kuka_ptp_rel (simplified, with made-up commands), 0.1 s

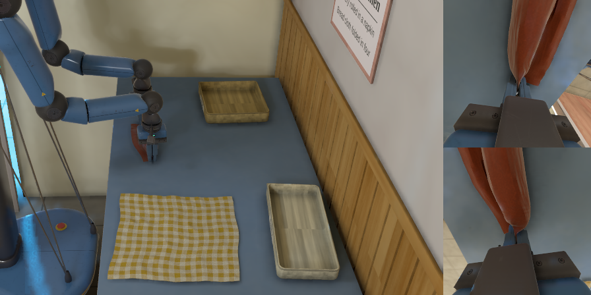R joints -17 10 80 0 -90 -82, 478 -94 13, 0 1 -100, 99 15 0, 7. L joints -12 3 89 0 -92 -70, 443 139 14, 0 0 -100, -99 -15 0, 9. Torso joints 762. Base. Camera 493 -1739 1201, 11 81 -57, 99 -10 6

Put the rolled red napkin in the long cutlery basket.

R: PTP_REL {A1 0.02, A2 -0.16, A3 1.48, A4 0.01, A5 -1.27, A6 0.98}
R: GRIP(5.5)
L: PTP_REL {A1 0.02, A2 0.35, A3 0.89, A4 0.00, A5 -1.22, A6 -0.52}
L: GRIP(7.7)
